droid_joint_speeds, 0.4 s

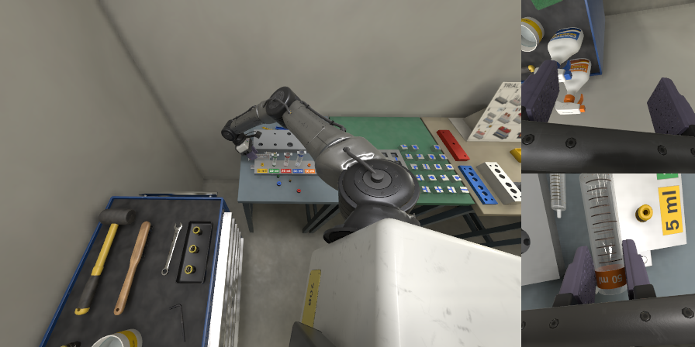R joints 68 55 -116 56 106 -85 -25, 391 -562 42, -61 2 -79, -30 92 25, 30. L joints 16 107 6 113 114 -103 25, 338 487 523, 0 0 -100, 0 100 0, 94. Torso joints 497. Base. Head -71 60. Camera 182 -63 770, 16 -48 -86, -95 -32 0

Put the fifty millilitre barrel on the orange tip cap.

[0.36, 0.28, -0.09, 0.46, -0.03, -0.12, 0.23, 0.77, 0.00, 0.01, 0.01, -0.01, 0.01, -0.01, -0.01, 0.00, -0.005, 0.000, 0.000, 0.000, 0.00, 0.00]
